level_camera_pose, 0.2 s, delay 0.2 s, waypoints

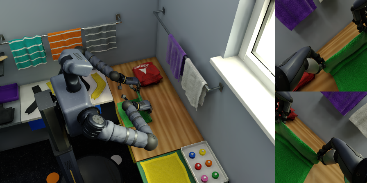R 55 1481 1228, 26 95 16, 82 -30 49, 0, tips 16 37 125, 21 51 126, 6 50 126, -13 47 122, -28 49 110. L -10 1481 1419, 31 95 4, -94 31 -14, 0, tips 16 -37 125, 22 -52 126, 5 -50 125, -13 -47 122, -27 -48 109. Base. Camera 2397, 0 73 69, 100 1 0
R514870557526595516582470549000t500500500i500500500m500500500r500500500l500500500 L498870605531595504406531486000t500500500i500500500m500500500r500500500l500500500 B500500500

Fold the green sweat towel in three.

R505871554533592520579461547000t504541477i497477488m499488493 L489871602t505460477i496526488m500510495l500499500
